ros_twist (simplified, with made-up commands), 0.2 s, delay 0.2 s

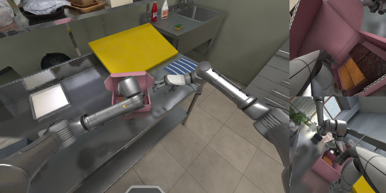R 634 -90 948, 9 55 -83, -8 83 55, 64, tips 12 11 134, 26 91 136, 7 91 136, -10 44 71. L 615 129 908, -5 32 -95, -99 -16 -1, 54, tips 11 -3 134, 17 -98 135, 7 -47 74, -11 -45 66. Base. Head 0 49. Camera 135 -1 1478, 66 0 -75, 0 -100 0

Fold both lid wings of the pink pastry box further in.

right_twist: {linear: {x: 0.016, y: -0.050, z: 0.036}, angular: {x: 0.03, y: 0.65, z: -0.29}}
right_gripper: {position: 0.069}
right_thumb: {thumb_x: 0.000, thumb_y: 0.000, thumb_z: 0.000}
right_index: {index_x: 0.000, index_y: 0.000, index_z: 0.000}
right_middle: {middle_x: 0.000, middle_y: 0.000, middle_z: 0.000}
right_ring: {ring_x: 0.000, ring_y: 0.000, ring_z: 0.000}
left_twist: {linear: {x: -0.095, y: 0.082, z: 0.066}, angular: {x: -0.42, y: -0.25, z: -0.38}}
left_gripper: {position: 0.055}
left_thumb: {thumb_x: 0.000, thumb_y: 0.000, thumb_z: 0.000}
left_index: {index_x: 0.000, index_y: 0.000, index_z: 0.000}
left_middle: {middle_x: 0.000, middle_y: 0.001, middle_z: 0.008}
left_ring: {ring_x: 0.000, ring_y: 0.000, ring_z: 0.006}
cmd_vel: {linear: {x: 0.000, y: 0.000}, angular: {z: 0.00}}
head: {pan: 0.00, tilt: 0.00}
